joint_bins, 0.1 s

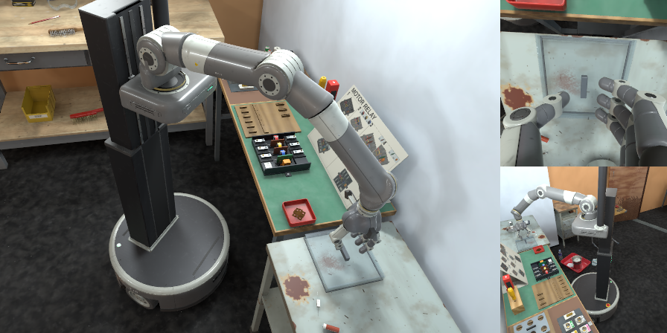R joints 5 74 2 55 -19 60 -60, 774 -47 90, 0 0 -100, 75 66 0, 46, tips 0 -36 175, 30 33 178, 0 33 178, -30 33 178. Torso joints 923. Base. Camera 702 -803 1081, -26 65 -72, 89 45 9

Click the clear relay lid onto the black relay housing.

128 131 128 126 128 128 128 76 128 130 128 128 126 128 128 126 128 128 126 128 128 128 128 128
